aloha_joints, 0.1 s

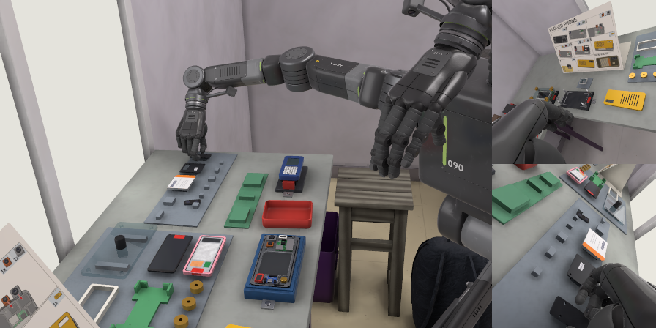R joints 113 87 -122 39 139 -85 -98, 324 -707 12, 0 0 -100, 72 69 0, 16, tips 17 25 107, 17 69 108, 6 43 74, -10 40 66, -21 39 59. L joints 136 35 -79 110 97 -101 76, 396 95 343, 0 0 -100, -100 0 0, 96, tips 15 12 123, 21 -106 124, 4 -106 125, -13 -107 122, -28 -104 102. Torso joints 217. Base. Camera 915 527 660, -46 -77 -45, -84 54 -7
[2.382, 0.612, -1.374, 1.919, 1.688, -1.767, 1.324, 1.00, 0.015, 0.012, 0.123, 0.021, -0.106, 0.124, 0.004, -0.106, 0.125, -0.013, -0.107, 0.122, -0.028, -0.104, 0.102, 1.977, 1.523, -2.123, 0.689, 2.429, -1.478, -1.704, 0.17, 0.017, 0.025, 0.107, 0.017, 0.069, 0.108, 0.006, 0.043, 0.074, -0.010, 0.040, 0.066, -0.021, 0.039, 0.059, 0.217, 0.000, 0.000, 0.000]

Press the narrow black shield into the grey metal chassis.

[2.381, 0.612, -1.374, 1.919, 1.688, -1.767, 1.324, 1.00, 0.015, 0.012, 0.123, 0.021, -0.106, 0.124, 0.004, -0.106, 0.125, -0.013, -0.107, 0.122, -0.028, -0.104, 0.102, 1.978, 1.523, -2.123, 0.689, 2.428, -1.478, -1.704, 0.12, 0.018, 0.030, 0.107, 0.018, 0.065, 0.108, 0.006, 0.044, 0.075, -0.010, 0.040, 0.066, -0.021, 0.039, 0.060, 0.217, 0.000, 0.000, 0.000]
